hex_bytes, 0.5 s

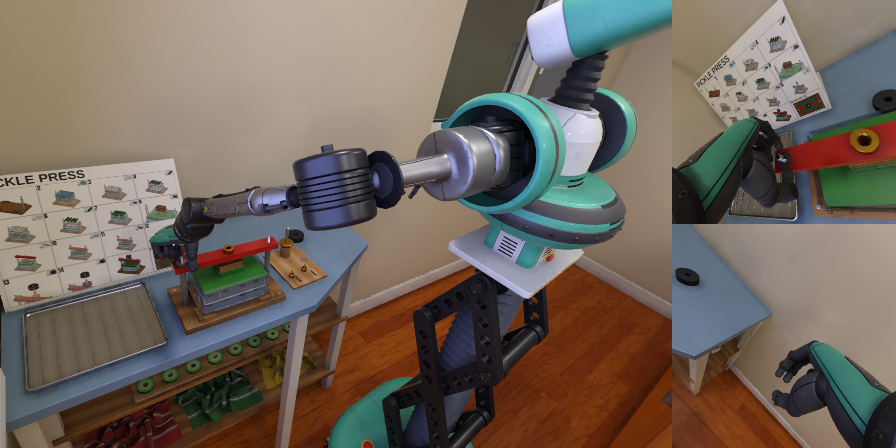R 339 565 1194, 0 100 -1, -77 0 64, 18, tips 15 30 125, 24 63 125, 6 63 126, -10 40 66, -21 39 60. L -268 572 677, -1 100 0, 82 0 -58, 18, tips 17 -24 107, 17 -68 108, 6 -45 64, -10 -42 57, -22 -41 52. Base. Camera 718, 8 52 85, 99 -15 0

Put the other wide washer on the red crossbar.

800800800800800800D048008008008008008008008008008008008008008008008F683F5FC7FF80175BCDC8088028008027E87FF8008108578038118387FB800821800800800
